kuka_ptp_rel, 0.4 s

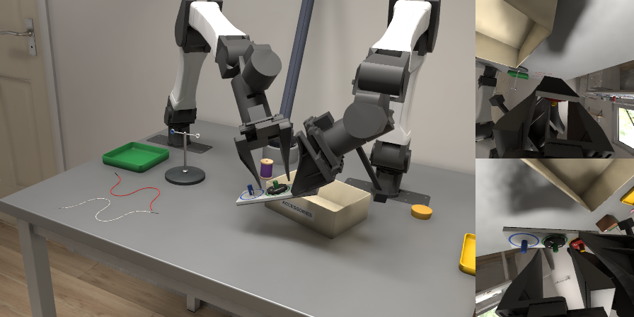R joints 52 29 79 29 90 25, 377 135 915, 42 54 -73, -52 80 29, 51. L joints 1 1 114 50 38 -72, 372 187 914, 15 -79 -60, 98 18 1, 54. Camera 1087 417 1257, -83 -42 -37, -47 88 4

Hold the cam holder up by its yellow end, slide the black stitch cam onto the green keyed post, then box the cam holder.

R: PTP_REL {A1 -5.70, A2 -12.33, A3 6.72, A4 3.46, A5 -3.45, A6 -3.63}
R: GRIP(70.7)
L: PTP_REL {A1 0.08, A2 -1.06, A3 -3.05, A4 6.92, A5 1.58, A6 -3.67}
L: GRIP(43.5)
